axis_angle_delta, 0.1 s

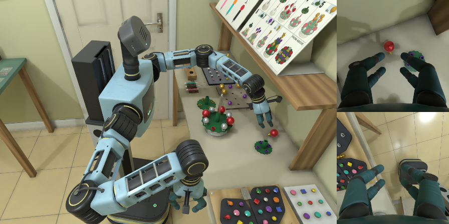R 336 -422 939, 0 0 -100, -100 -1 0, 36, tips 19 -26 131, 19 26 131, -19 26 131, -19 -26 131. L 664 70 875, 48 -5 -88, -9 -100 0, 32, tips 19 24 131, 19 -24 131, -19 -24 131, -19 24 131. Base. Camera 340 -765 1601, -13 74 -65, 99 17 0

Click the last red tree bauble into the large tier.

right position: 0.0 0.0 0.0; gripper: 3.6; thumb: 0.0 0.0 0.0; index: 0.0 0.0 0.0; middle: 0.0 0.0 0.0; ring: 0.0 0.0 0.0
left position: 4.1 0.8 -1.0; rotation: -0.06 -0.99 0.10 5.1; gripper: 3.2; thumb: 0.0 0.0 0.0; index: 0.0 -0.1 0.0; middle: 0.0 0.0 0.0; ring: 0.0 0.0 0.0
base: 0.0 0.0 0.0
